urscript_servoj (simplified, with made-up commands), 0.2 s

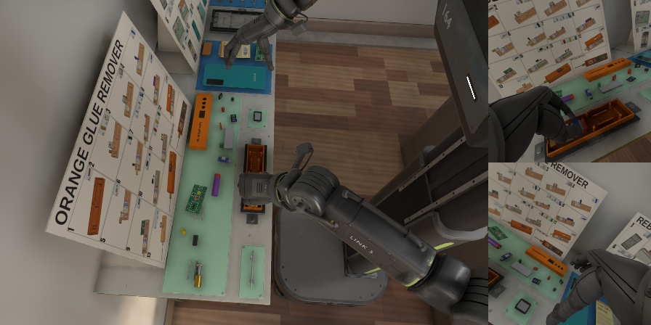R joints -10 61 -27 130 19 -53 61, 376 -227 144, 0 21 -98, 100 0 0, 81, tips 13 -10 103, 18 89 104, 3 90 105, -11 90 102, -24 88 86. L joints -15 14 -34 110 -5 -48 50, 351 18 43, 0 -42 -91, -100 -4 2, 5, tips 13 -26 104, 13 -50 105, 5 -37 56, -8 -35 50, -18 -34 46. Torso joints 921. Base. Camera 369 298 687, 1 -45 -89, -100 -6 2
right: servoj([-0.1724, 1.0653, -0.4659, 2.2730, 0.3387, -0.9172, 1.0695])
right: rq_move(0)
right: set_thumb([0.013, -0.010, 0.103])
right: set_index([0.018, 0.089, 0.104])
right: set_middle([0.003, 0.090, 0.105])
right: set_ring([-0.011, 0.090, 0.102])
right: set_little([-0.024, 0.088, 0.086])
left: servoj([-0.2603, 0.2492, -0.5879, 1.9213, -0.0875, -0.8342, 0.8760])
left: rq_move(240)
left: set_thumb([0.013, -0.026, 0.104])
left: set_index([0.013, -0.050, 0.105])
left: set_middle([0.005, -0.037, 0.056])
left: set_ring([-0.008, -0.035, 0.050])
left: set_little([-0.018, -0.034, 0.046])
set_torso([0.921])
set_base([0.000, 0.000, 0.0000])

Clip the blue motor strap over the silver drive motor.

left: servoj([-0.2673, 0.2487, -0.5860, 1.9021, -0.0996, -0.7958, 0.8798])
left: rq_move(255)
left: set_thumb([0.013, -0.029, 0.103])
left: set_index([0.014, -0.045, 0.104])
left: set_middle([0.005, -0.037, 0.057])
left: set_little([-0.018, -0.034, 0.045])
set_base([0.000, 0.000, 0.0001])
